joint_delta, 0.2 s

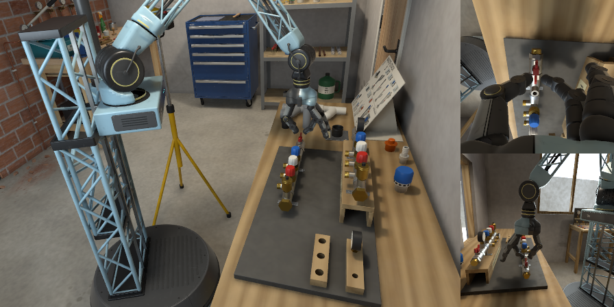R joints -24 45 -31 110 40 34 -9, 692 -9 140, 3 -1 -100, 91 -42 3, 15, tips 0 -21 175, 30 99 175, 0 17 177, -30 96 176. Torso joints 584. Base. Camera 303 -1137 733, 8 86 -51, 99 -13 -7

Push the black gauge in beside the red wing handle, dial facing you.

R507465474499466537501522t500489501i500520487m500512501r500522487 B500500500
